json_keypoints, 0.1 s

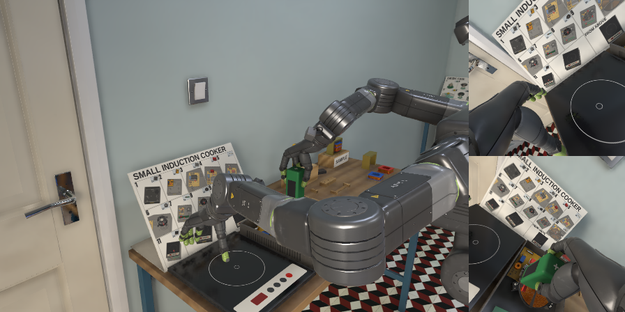R 414 174 235, 0 3 -100, 100 7 0, 36, tips 15 20 124, 24 71 125, 6 71 125, -10 43 56, -22 42 51. L 453 471 134, 0 0 -100, -100 -1 0, 96, tips 15 12 123, 21 -106 124, 4 -106 125, -13 -107 122, -28 -104 102. Base. Camera -135 940 627, 69 -65 -32, -69 -72 -2
{"right": {"points": [414.6, 170.3, 355.3, 386.2, 171.6, 235.4, 441.9, 175.6, 235.3], "thumb": [14.7, 20.2, 124.3], "index": [24.0, 70.8, 125.3], "middle": [5.7, 71.2, 125.3], "ring": [-10.0, 43.3, 56.0], "little": [-22.1, 42.3, 50.8]}, "left": {"points": [452.8, 470.9, 253.9, 395.3, 470.4, 133.7, 511.3, 471.3, 134.2], "thumb": [15.1, 12.0, 123.1], "index": [21.1, -105.7, 124.2], "middle": [4.0, -106.2, 125.3], "ring": [-12.5, -106.9, 121.5], "little": [-28.1, -104.4, 102.2]}, "base": [0.0, 0.0, 0.000]}

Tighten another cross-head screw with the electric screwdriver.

{"right": {"points": [413.6, 171.4, 360.1, 392.8, 173.3, 240.2, 433.4, 176.2, 240.1], "thumb": [18.1, 54.6, 113.1], "index": [22.2, 52.5, 119.5], "middle": [5.2, 53.7, 118.6], "ring": [-10.2, 42.5, 55.8], "little": [-21.6, 41.9, 51.1]}, "left": {"points": [452.6, 470.9, 253.9, 395.3, 470.3, 133.6, 511.3, 471.2, 134.3]}}
